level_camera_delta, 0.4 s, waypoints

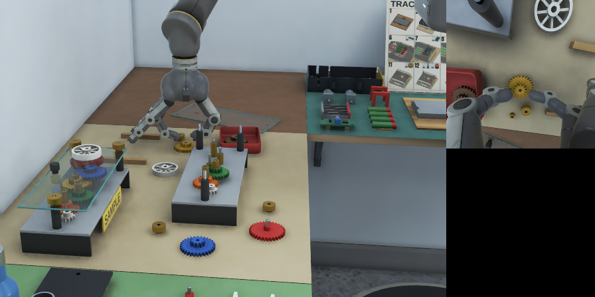R -87 575 1492, 0 100 0, -100 0 -3, 28, tips 0 -27 158, 30 124 157, 0 25 160, -30 123 159. Base. Camera 603, 0 37 93, 100 -1 0

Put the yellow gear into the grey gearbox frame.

R499504502500475500501t500500500i500500500m500500500r500503497 B500500500
